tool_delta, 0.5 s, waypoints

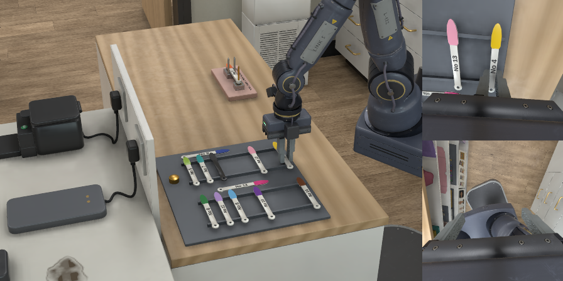R 533 719 1986, 0 100 0, 86 0 51, 110. L 164 972 1486, 0 100 0, 96 0 26, 11. Base. Camera 1000, -1 53 85, 100 2 0

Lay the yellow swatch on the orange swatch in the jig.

R500500500 L563497450499500499497 B500500499
